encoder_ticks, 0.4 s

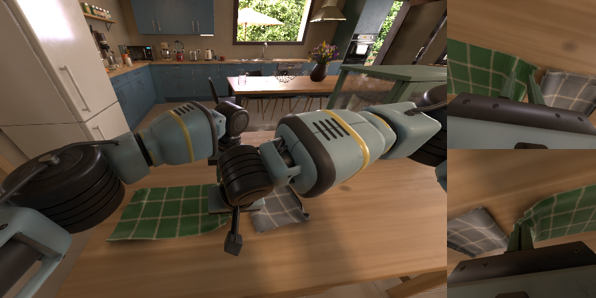R joints 141 25 -104 122 81 -77 100, 458 -60 855, 32 3 -95, 2 100 4, 2. L joints 127 -8 -88 54 89 -97 -120, 577 -63 857, -1 8 -100, -2 -100 -8, 24. Torso joints 297. Base. Head -8 35. Camera 235 -12 1215, 81 -11 -57, -14 -99 0
3656,2336,870,3439,2972,1171,3182,2,3489,1958,1049,2660,3064,943,686,24,297,0,0,2048,1956,2446

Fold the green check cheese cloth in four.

3656,2337,870,3439,2972,1171,3182,4,3487,1941,1055,2640,3061,950,683,46,297,0,0,2048,1957,2447
